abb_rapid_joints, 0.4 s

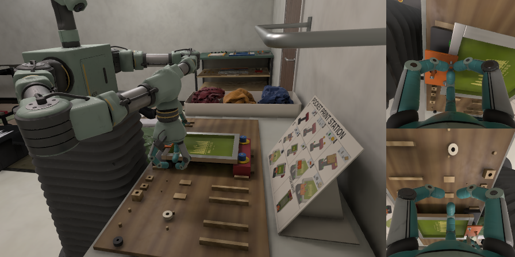R joints 83 49 -83 114 -132 114 56, 454 -238 142, 1 0 -100, -87 49 0, 26, tips 0 -21 132, 18 11 132, -18 11 132. L joints 87 25 -96 126 -129 104 111, 363 65 108, 0 0 -100, 74 67 0, 12, tips 0 15 132, 12 -6 132, -12 -6 132. Torso joints 328. Base. Camera 661 -829 521, -21 90 -39, 98 21 -6
T_ROB_R: MoveAbsJ [83.2,49.3,-82.8,113.8,-131.5,114.3,56.0], vmax, fine, tool0;
T_ROB_R: g_MoveTo 26.3;
T_ROB_R: Set_thumb [0.0,-21.1,132.3];
T_ROB_R: Set_index [18.0,10.6,132.2];
T_ROB_R: Set_middle [-18.4,11.1,132.2];
T_ROB_L: MoveAbsJ [86.9,24.8,-96.0,125.6,-129.0,103.5,110.7], vmax, fine, tool0;
T_ROB_L: g_MoveTo 11.8;
T_ROB_L: Set_thumb [0.0,15.0,132.4];
T_ROB_L: Set_index [11.6,-6.3,132.5];
T_ROB_L: Set_middle [-11.8,-6.5,132.4];
Set_torso [327.5];
Set_base [0.0,0.0,0.0];

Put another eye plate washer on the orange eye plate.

T_ROB_R: g_MoveTo 26.6;
T_ROB_R: Set_thumb [0.0,-21.0,132.3];
T_ROB_R: Set_index [18.1,10.7,132.1];
T_ROB_R: Set_middle [-18.2,11.1,132.3];
T_ROB_L: MoveAbsJ [85.8,24.9,-96.9,125.3,-130.3,102.8,110.9], vmax, fine, tool0;
T_ROB_L: g_MoveTo 0.0;
T_ROB_L: Set_thumb [0.0,11.8,130.3];
T_ROB_L: Set_index [6.7,-3.7,129.1];
T_ROB_L: Set_middle [-6.7,-3.9,129.0];
Set_base [0.0,-0.2,0.0];
